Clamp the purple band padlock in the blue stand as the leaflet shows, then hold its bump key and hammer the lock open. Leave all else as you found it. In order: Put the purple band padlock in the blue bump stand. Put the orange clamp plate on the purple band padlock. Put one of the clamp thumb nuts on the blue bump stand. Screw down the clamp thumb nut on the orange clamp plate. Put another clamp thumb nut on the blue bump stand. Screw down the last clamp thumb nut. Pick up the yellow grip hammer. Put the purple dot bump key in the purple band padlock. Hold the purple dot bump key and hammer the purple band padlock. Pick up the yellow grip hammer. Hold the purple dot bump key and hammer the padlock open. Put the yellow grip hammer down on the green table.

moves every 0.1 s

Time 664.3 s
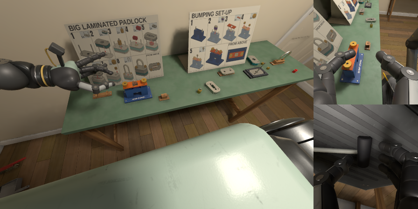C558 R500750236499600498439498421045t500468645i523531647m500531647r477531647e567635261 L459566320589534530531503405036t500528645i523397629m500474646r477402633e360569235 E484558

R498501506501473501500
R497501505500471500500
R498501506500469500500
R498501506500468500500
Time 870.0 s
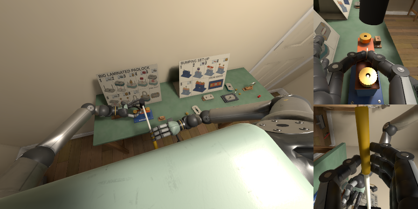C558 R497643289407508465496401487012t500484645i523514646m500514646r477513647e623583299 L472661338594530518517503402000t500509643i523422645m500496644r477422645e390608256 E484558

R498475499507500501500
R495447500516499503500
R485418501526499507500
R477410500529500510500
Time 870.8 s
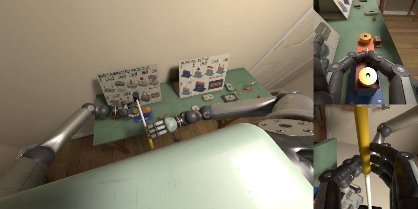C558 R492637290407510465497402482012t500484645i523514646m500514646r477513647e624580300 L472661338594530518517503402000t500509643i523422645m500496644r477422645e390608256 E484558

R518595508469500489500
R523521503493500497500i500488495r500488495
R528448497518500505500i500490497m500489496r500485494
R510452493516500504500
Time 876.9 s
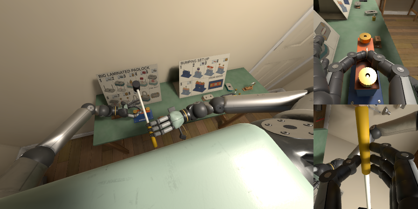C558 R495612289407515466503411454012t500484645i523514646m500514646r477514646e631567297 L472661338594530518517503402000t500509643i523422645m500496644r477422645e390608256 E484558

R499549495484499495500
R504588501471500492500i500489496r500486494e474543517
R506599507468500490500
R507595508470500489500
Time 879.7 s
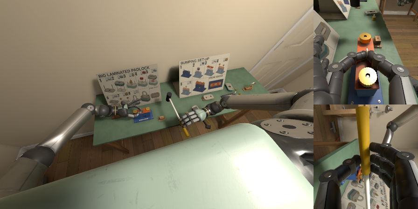C558 R543650311409512459490401492012t500484645i523514646m500514646r477513646e630569296 L472661338594530518517503402000t500509643i523422645m500496644r477422645e390608256 E484558

R535511529498499499500
R528511533497500499500
R514511540496501499500
R500510544496502498500
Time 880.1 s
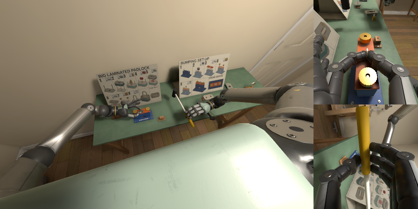C558 R553655328409512460488401498012t500484645i523514646m500514646r477513646e623573304 L472661338594531518517503402000t500509643i523422645m500496644r477422645e390608256 E484558

R492510547495503498500
R491509546495503498500
R490510546495503498500
R490511543496503496500
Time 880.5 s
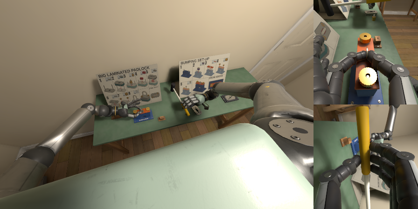C558 R550660348408512463485401507012t500484645i523514646m500514646r477513646e609581315 L472661337594531517517503402000t500509643i523422645m500496644r477422645e390608256 E484558

R489515531500501491500
R490518516505499485500
R491517504508499482500
R492514498511499482500
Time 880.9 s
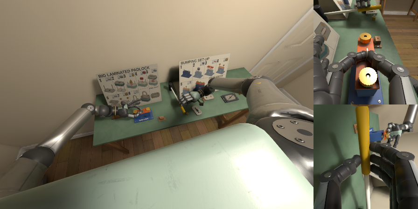C558 R546668355413534464464407500012t500484645i523514646m500514646r477513646e603581320 L472661337594530517517503402000t500509643i523422645m500496644r477422645e390608255 E484558

R493511496512499483500
R493510496512499483500e517480496
R493508497511499483500e513481497
R492507497511499482500
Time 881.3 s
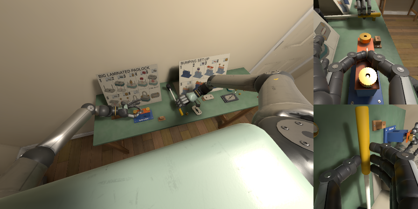C558 R543673354426560470442420485012t500484645i523514646m500514646r477513646e610573318 L472661337594530517517503402000t500509643i523422645m500496644r477422645e390608256 E484558

R492506496510500482500
R492506496509500482500
R492505497509500482500
R492505497509501481500
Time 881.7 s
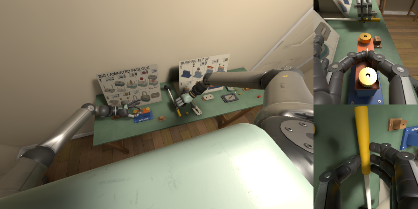C558 R540677353445581480423442475012t500484645i523514646m500514646r477513646e613568318 L472661337594530517517503402000t500509643i523422645m500496644r477422645e390608256 E484558

R492504497507501481500
R492503496506501481500
R492502497506501481500
R492503496505501481500
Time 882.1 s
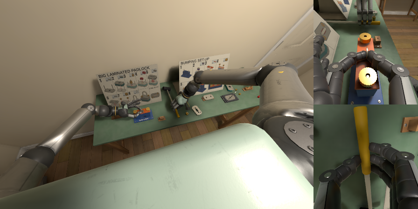C558 R538679352470595488409468473012t500484645i523514646m500514646r477514646e609567322 L472661337594530517517503402000t500509643i523422645m500496644r477422645e390608256 E484558

R493502497504501482500e471498521
R493501497503501483500
R494500498503500485500
R496501498502500487500
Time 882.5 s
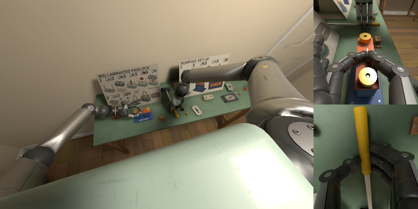C558 R536680352494600493404492472012t500484645i523514646m500514646r477514646e597566329 L473661337594530517517503402000t500509643i523422645m500496644r477422645e390608256 E484558

R497501498501501489500
R497500498501501491500i500490497m500488495
R498499498502500492500
R498499499501500494500
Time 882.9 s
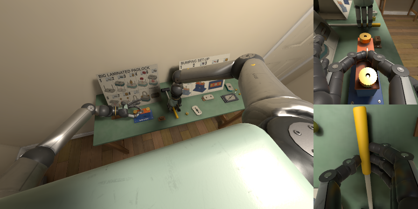C558 R535680352507600495404506473012t500484645i523514646m500514646r477514646e588567334 L473661337594530517517503402000t500509643i523422645m500496644r477422645e390608256 E484558

hold
R500499499500500499500
hold
hold
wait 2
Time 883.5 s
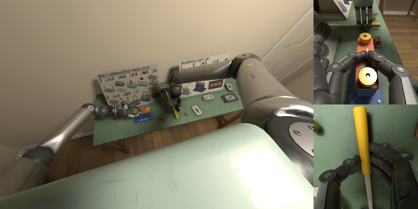C558 R535680352509599495404507473012t500484645i523514646m500514646r477514646e586567334 L472661337594530517517503402000t500509643i523422645m500496644r477422645e390608256 E484558

R500501498501501502500
R500503498501503503500
R501503498501503503500
R500502499501502503500
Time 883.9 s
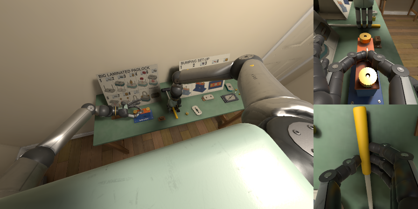C558 R535681352506600496403505476012t500484645i523513646m500514646r477514646e588568333 L472661337594530517517503402000t500509643i523422645m500496644r477422645e390608256 E484558

R500501499501501502500
R500500499501501501500
hold
hold
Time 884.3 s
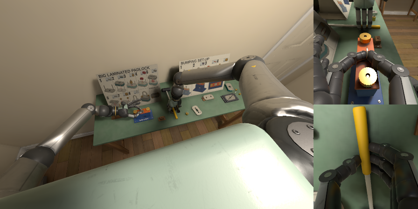C558 R535682352504600497403503477012t500484645i523513646m500514646r477514646e590568333 L472661337594530517517503402000t500509643i523422645m500496644r477422645e390608256 E484558

Rt500511496i500495499m500494498r500493498
Rt500501500i500499500m500499500r500499500
Rt500499500i500501500m500501500r500501500
hold
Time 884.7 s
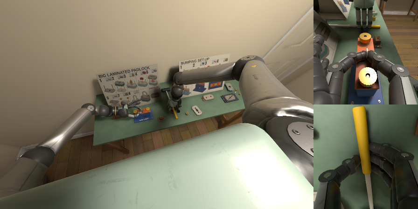C558 R535682352504600497403503478015t500482645i523515647m500516647r477516647e590568333 L472661337594530517517503402000t500509643i523422645m500496644r477422645e390608256 E484558

Rt500499499i500501499m500501499r500500499
Rr500501499
Rt500495500i500505500m500505500r500505500 Lt500484491m500527482
Rt500491500i500508500m500507500r500509499
Rt500492500r500507500
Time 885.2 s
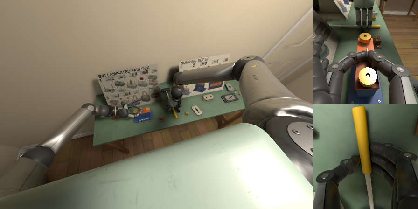C558 R535682352504600497403503478023t500478645i523519646m500520646r477520647e590568333 L472661337594530517517503402000t500509643i523422645m500496644r477422645e390608256 E484558

Rt500496500i500505500m500504500r500504500
hold
hold
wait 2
R500496499
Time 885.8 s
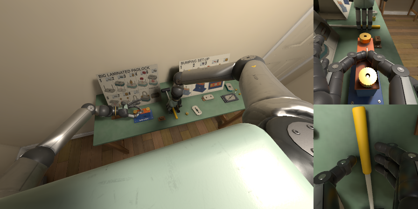C558 R535682352504600497403503478031t500474645i523524646m500523646r477524646e590568333 L472661337594530517517503402000t500509643i523422645m500496644r477422645e390608256 E484558

R500491499
R500490499
R500494498
hold
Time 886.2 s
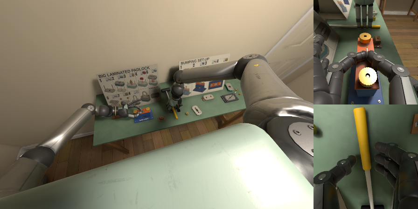C558 R535679351504600497403503478031t500474645i523524646m500523646r477524646e591567333 L472661337594530517517503402000t500509643i523422645m500496644r477422645e390608256 E484558

hold
hold
R501500499502499501500t500503500i500498500m500498500r500497500
R502501498504498503500t500504499i500499500m500499500r500498500
R502502498504497503500t500501500r500499500
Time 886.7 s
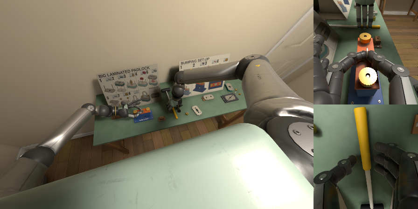C558 R535679351502600500403502476028t500476644i523523646m500522646r477523646e593567332 L473661337594530517517503402000t500509643i523422645m500496644r477422645e390608256 E484558

R501503498504497503500t500501500r500499500
R501506498503499502500t500506499i500497500m500497500r500497500
R501508498502500501500t500499500i500501500m500501500r500501500
R500505499t500503500i500498500m500498500r500498500
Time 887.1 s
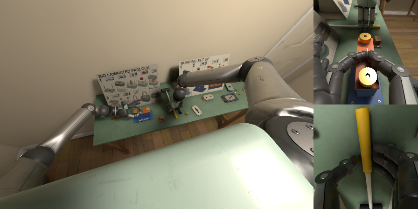C558 R535682351499600504403500474024t500479644i523522646m500521646r477521646e595568330 L472661337594530518517503402000t500509643i523422645m500496644r477422645e390608256 E484558

Rt500498501i500500501m500500501r500501500
Ri500500501
R500500499
Rt500501500i500499500m500498499r500498500
Rt500505500i500496500m500494499r500495500
hold
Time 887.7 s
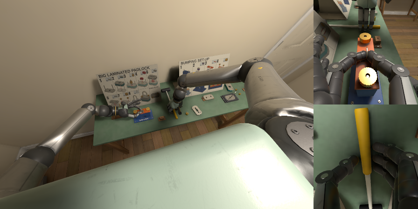C558 R535682351499600504403500474023t500479645i523521646m500519646r477520646e595568330 L472661337594530518517503402000t500509643i523422645m500496644r477422645e390608256 E484558

Rt500505500m500496500r500495500
Rt500505500i500496500m500496500r500495500
Rt500505500i500496500m500496500r500495500
Rt500499500i500496500m500501500r500500499
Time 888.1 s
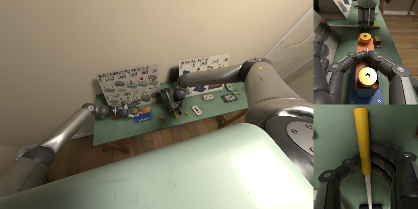C558 R535682351499600504403500474015t500483645i523516646m500516647r477516647e595568330 L472661337594530518517503402000t500509643i523422645m500496644r477422645e390608256 E484558

Rt500499500i500496501r500501500
Rt500505498i500499500m500498499r500497499
Rt500514495i500495498m500492498r500492498
Rt500522490i500492496m500488496r500488496
Rt500523489i500489496m500488496r500487496
Rr500487495
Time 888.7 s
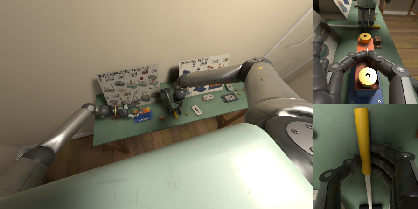C558 R535682351499600504403500474012t500485644i523515646m500515646r477515647e595568330 L472661337594530518517503402000t500509643i523422645m500496644r477422645e390608256 E484558

hold
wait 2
R501498501499501503500
R502497502498502506500
R503496502498501510500
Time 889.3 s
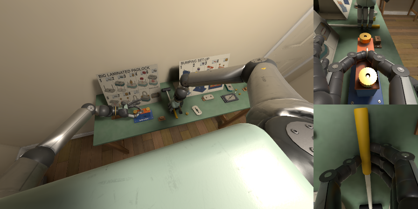C558 R535682352493600502403494476012t500485644i523515646m500515646r477515647e598568329 L473661337594530517517503402000t500509643i523422645m500496644r477422645e390608256 E484558

R504496501498500513500
R506496500497500516500
R506496500497499518500e525497483
R506497501497499519500
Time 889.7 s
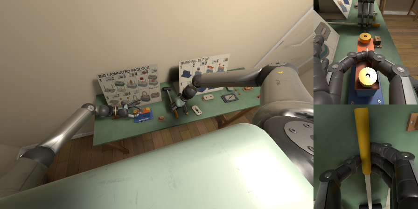C558 R537681352470595498408470475012t500485644i523515646m500515646r477515647e609567322 L472661337594530518517503402000t500509643i523422645m500496644r477422645e390608256 E484558

R506496501496500519500
R507496501495500520500
R507495501496499520500
R508495501495499519500
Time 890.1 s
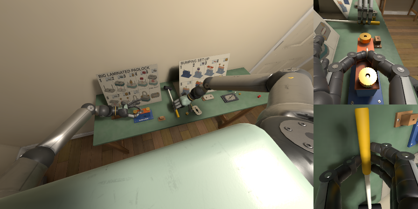C558 R539679353443582491421443478012t500485644i523515646m500515646r477514646e616568315 L472661337594530518517503402000t500509643i523422645m500496644r477422645e390608256 E484558

R507495501494500519500
R506494502493500519500
R507493501493500518500
R507492501492500518500
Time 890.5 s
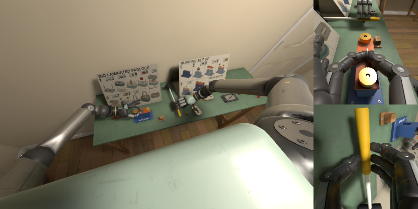C558 R542676354423562483440421485012t500485644i523515646m500515646r477514646e617572313 L472661337594530518517503402000t500509643i523422645m500496644r477422645e390608256 E484558

R506492500491500518500
R505491500491501517500
R506490501490501517500
R506489501489501517500
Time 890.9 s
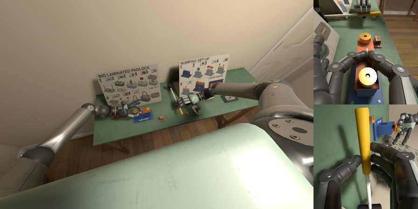C558 R544672355410537476462407499012t500485644i523515646m500515646r477514646e613579313 L472661337594531518517503402000t500509643i523422645m500496644r477422645e390608256 E484558

R505488501489502517500
R504486501490502517500
R505483499492502517500t500521490m500487495
R505478489495501516500
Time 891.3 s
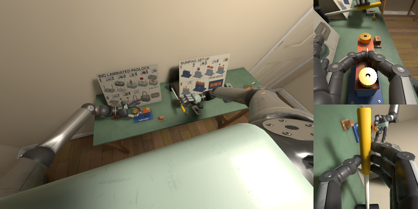C558 R547665355404510476486402513012t500485644i523515646m500514646r477513646e608589312 L472661337594530517517503402000t500509643i523422645m500496644r477422645e390608256 E484558

R505474477498500514500
R504474466502499509500i500488495m500488495r500489496
R504477460505498504500
R503480460506497502500
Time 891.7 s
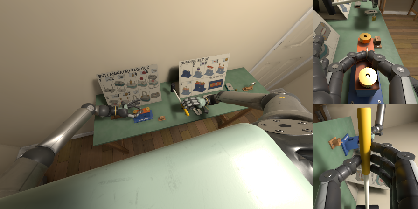C558 R548654340403500474497401510012t500485644i523515646m500514646r477513646e619585303 L472661337594531518517503402000t500509643i523422645m500496644r477422645e390608256 E484558

R502481462505497502500
R501484466505498502500
R501486471505498501500
R502488475504498501500
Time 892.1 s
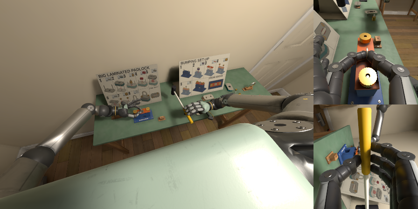C558 R549648327404500471499400504012t500485644i523515646m500514646r477513646e628577295 L472661338594530518517503402000t500509643i523422645m500496644r477422645e390608256 E484558

R501489478503498501500
R501491482502498501500
R500492486502499501500
R500495492
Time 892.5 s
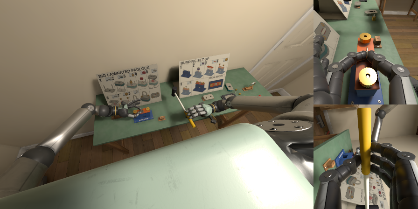C558 R550645320405500469500400501012t500485644i523515646m500514646r477513646e631572292 L472661338594530518517503402000t500509643i523422645m500496644r477422645e390608256 E484558

R500498496
hold
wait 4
R499499498
R499499498502500500500
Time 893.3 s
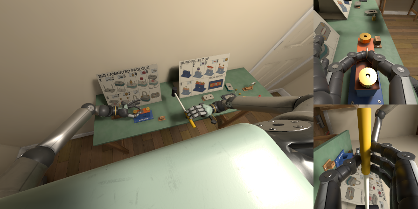C558 R550645320405500469500400501012t500485644i523515646m500514646r477513646e631572292 L472661338594531518517503402000t500509643i523422645m500496644r477422645e390608256 E484558

hold
hold
hold
R491498494501499501500
R481498488502499501500
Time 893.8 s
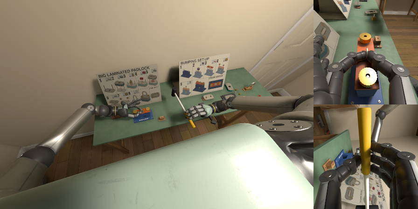C558 R549645319405500469500400500012t500485644i523515646m500514646r477513646e631572292 L472661338594531518517503402000t500509643i523422645m500496644r477422645e390608256 E484558

R473497483503499500500
R469497480503499500500
R464496476503499501500e498503502
R460496474504499501500
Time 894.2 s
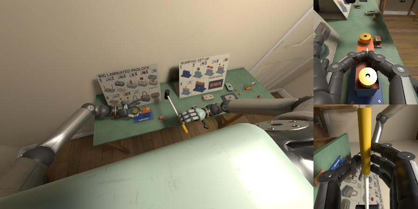C558 R535644311406500467501400497012t500485644i523515646m500514646r477513646e631573292 L472661338594530518517503402000t500509643i523422645m500496644r477422645e390608256 E484558

R457495473504500501500
R458496472504500502500
R459495472504500502500
R461495474503500501500
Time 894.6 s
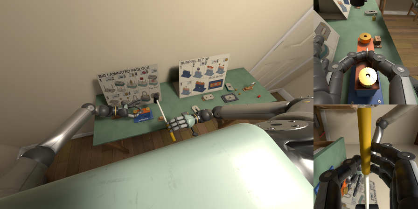C558 R517642299406500467503400492012t500485644i523515646m500514646r477513646e629577292 L472661338594530518517503402000t500509643i523422645m500496644r477422645e390608256 E484558

R463497478502500501500
R467500484502500501500
R472503489
R475504492
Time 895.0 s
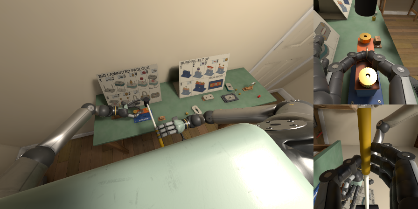C558 R503642292406499466505401490012t500485644i523515646m500514646r477513646e625585294 L472661338594530518517503402000t500509643i523422645m500496644r477422645e390608256 E484558

R480503494
R485502495t500521491i500487495e492508506
R492501497
hold
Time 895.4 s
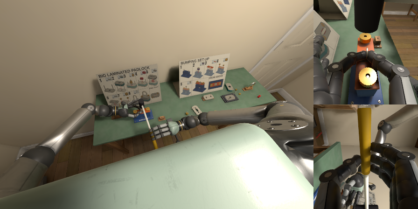C558 R496644291406499466505401490012t500484645i523515646m500514646r477513646e622589296 L472661338594530518517503402000t500509643i523422645m500496644r477422645e390608256 E484558

hold
hold
hold
R504474493511501499500
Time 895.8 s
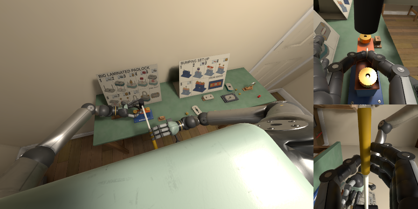C558 R496643290406500467504401488012t500484645i523515646m500514646r477512646e621589296 L472661338594530517517503402000t500509643i523422645m500496644r477422645e390608256 E484558

R505445488522501500500
R495418493529501505500t500522490r500492497
R485411499530500509500
R490472497510499503500
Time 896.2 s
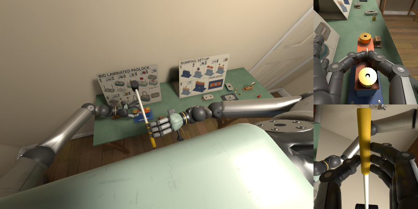C558 R493611289405506469510413451012t500484645i523514646m500514646r477513646e630572294 L472661338594530518517503402000t500509643i523422645m500496644r477422645e390608256 E484558

R499545494485500496500
R506590500470500491500i500490496r500488496e478544506
R510603506466500489500e471549507
R513594508470500489500e472543505
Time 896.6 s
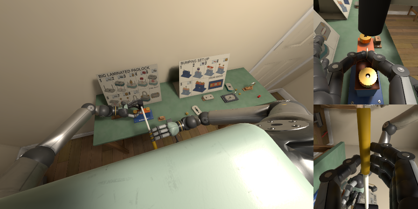C558 R496649289406506466497400493012t500484645i523515646m500514646r477512646e622587296 L472661338594530518517503402000t500509643i523422645m500496644r477422645e390608256 E484558

R520527502492500497500i500488495r500491496
R525459497514500504500i500491497r500487495
R518431495522500506500
R504440495519500506500i500488495m500489496r500491496 L501499498500501500500
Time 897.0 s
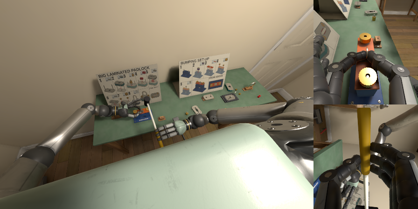C558 R504635289406506467501403477012t500484645i523515646m500514646r477512646e628579293 L472661338594531518517503402000t500509643i523422645m500496644r477422645e390608256 E484558

R487489495504500502500 L501500500500509500500
R478535496489500497500 L501500501500516500500
R484534498489500497500 L500499501500512500500
R495512499 L500499500
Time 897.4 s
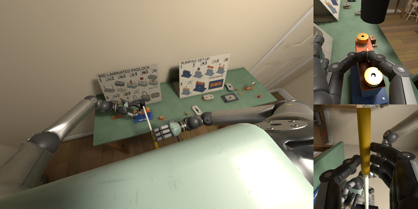C558 R498643288406506467499401486012t500484645i523515645m500514646r477513646e625585293 L472661337595530503502503400000t500510643i523422645m500497643r477422645e394603267 E484558

R500501496500500499500
R500499496
L501500498500499500500
L501500497500492500500e491509477
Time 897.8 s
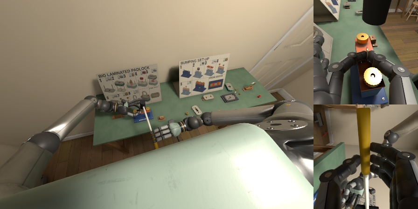C558 R498643288406506467498401486012t500484645i523515645m500514646r477513646e624585294 L472661338595531505504503400000t500510643i523422645m500497643r477422645e394603268 E484558

L501500495500484500500
L501500493500479500500
L501500494500481500500
L500500497500496500500
